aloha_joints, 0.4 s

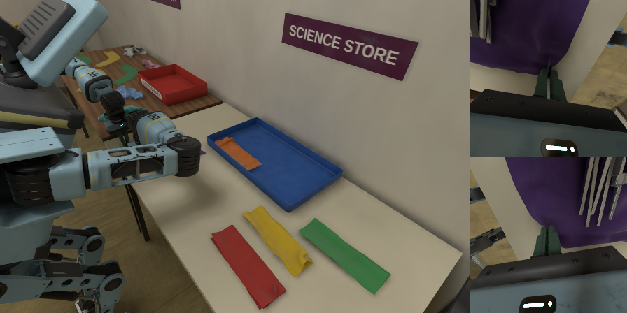R joints 108 15 -95 108 79 -85 3, 395 1 14, -3 1 -100, 100 0 -3, 3. L joints 126 50 -117 128 78 -70 -11, 391 214 13, 2 -1 -100, -100 1 -2, 7. Torso joints 368. Base. Camera 105 -842 714, 53 58 -62, 75 -66 2
[2.196, 0.880, -2.040, 2.242, 1.356, -1.217, -0.198, 0.07, 1.891, 0.258, -1.660, 1.877, 1.374, -1.485, 0.060, 0.02, 0.368, 0.000, 0.000, 0.000]

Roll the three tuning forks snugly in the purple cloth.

[2.191, 0.876, -2.040, 2.226, 1.355, -1.212, -0.209, 0.03, 1.886, 0.258, -1.665, 1.872, 1.370, -1.479, 0.056, 0.02, 0.368, 0.000, 0.000, 0.000]
